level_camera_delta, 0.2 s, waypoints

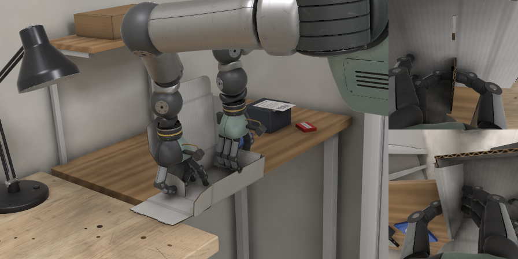R 84 585 1457, 5 99 14, -66 14 -74, 26, tips 0 -20 144, 23 26 146, 0 24 146, -23 22 146. L -79 606 1332, 4 100 4, -69 6 -72, 0, tips 0 10 127, 23 -80 144, 0 -5 130, -23 -81 144. Base. Camera 616, -2 32 95, 100 6 0

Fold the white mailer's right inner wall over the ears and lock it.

R501502502500500500483t500505499i500499500m500497500r500495499 L500511498498500501500t500485491i500502501m500525481r500502501 B500500500
